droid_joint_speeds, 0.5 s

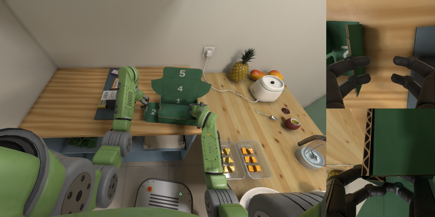R joints -10 -17 30 95 154 72 77, 585 -133 57, 75 4 -67, -5 100 0, 5, tips 19 -12 132, 18 9 130, -18 10 131, -18 2 120. L joints 4 8 38 67 122 148 30, 544 226 58, 3 -3 -100, -6 100 -3, 37, tips 19 28 131, 18 -24 127, -18 -25 128, -18 28 131. Torso joints 688. Base. Head 8 56. Camera 93 9 723, 56 8 -82, 14 -99 0

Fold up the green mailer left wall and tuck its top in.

[0.00, -0.02, 0.01, 0.03, 0.00, 0.00, 0.00, 1.00, 0.000, 0.000, 0.000, 0.000, 0.000, 0.000, 0.000, 0.000, 0.000, 0.000, -0.004, 0.003, -0.11, 0.05, -0.26, 0.11, 0.47, -0.26, 0.39, 0.67, 0.000, 0.000, 0.000, 0.000, -0.001, 0.005, 0.000, 0.001, 0.000, 0.000, 0.000, 0.000, 0.000, 0.000, 0.000, -0.003, 0.00, 0.00]
